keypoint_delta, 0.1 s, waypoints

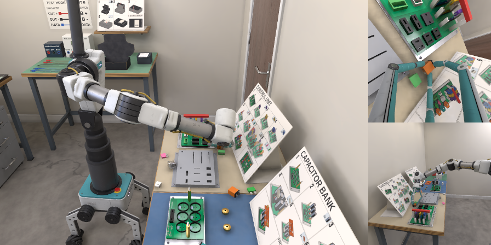R 159 773 1109, 3 80 60, 89 -30 35, 29, tips 0 -21 200, 16 9 199, -19 12 200. Base. Camera 799, -1 51 86, 100 2 0

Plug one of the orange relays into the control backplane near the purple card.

R500499499503499502495502499t500498500i497499500m499499500 B500499500
